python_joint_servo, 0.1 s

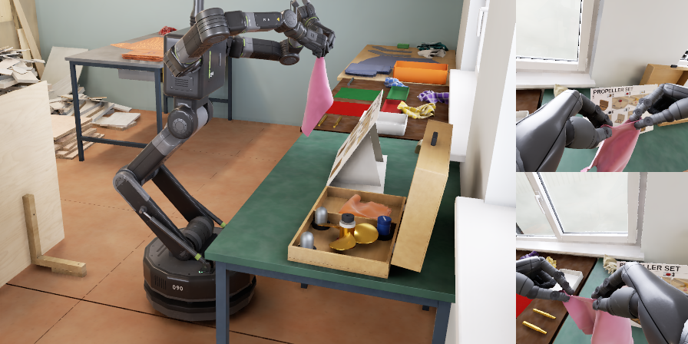R joints 132 41 -112 105 98 -35 84, 511 -28 1192, -1 71 -71, 100 1 0, 0, tips 16 42 126, 25 54 127, 7 53 127, -10 41 61, -22 40 55. L joints 79 37 -43 107 71 -75 79, 509 51 1189, 1 -74 -67, -100 -1 0, 0, tips 18 -42 125, 25 -53 126, 7 -47 124, -10 -43 56, -22 -42 51. Torso joints 284. Base. Camera 904 -2218 1556, -26 90 -36, 96 28 2
right.servo_j([2.303, 0.715, -1.958, 1.833, 1.719, -0.605, 1.468])
right.gripper.move(0.000)
right.move_thumb(0.016, 0.042, 0.126)
right.move_index(0.025, 0.054, 0.127)
right.move_middle(0.007, 0.053, 0.127)
right.move_ring(-0.010, 0.041, 0.061)
right.move_little(-0.022, 0.040, 0.055)
left.servo_j([1.382, 0.643, -0.748, 1.876, 1.243, -1.310, 1.375])
left.gripper.move(0.000)
left.move_thumb(0.018, -0.042, 0.125)
left.move_index(0.025, -0.053, 0.126)
left.move_middle(0.007, -0.047, 0.124)
left.move_ring(-0.010, -0.043, 0.056)
left.move_little(-0.022, -0.042, 0.051)
torso.move(0.284)
base.move(0.000, 0.000, 0.000)

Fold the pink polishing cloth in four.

right.servo_j([2.297, 0.746, -1.951, 1.834, 1.737, -0.619, 1.427])
right.move_thumb(0.015, 0.051, 0.124)
right.move_index(0.023, 0.048, 0.125)
right.move_middle(0.006, 0.048, 0.125)
right.move_ring(-0.010, 0.041, 0.062)
right.move_little(-0.021, 0.040, 0.056)
left.servo_j([1.382, 0.646, -0.746, 1.875, 1.245, -1.311, 1.372])
left.move_thumb(0.017, -0.064, 0.115)
left.move_index(0.021, -0.041, 0.121)
left.move_middle(0.005, -0.039, 0.119)
left.move_ring(-0.010, -0.044, 0.055)
left.move_little(-0.021, -0.041, 0.051)
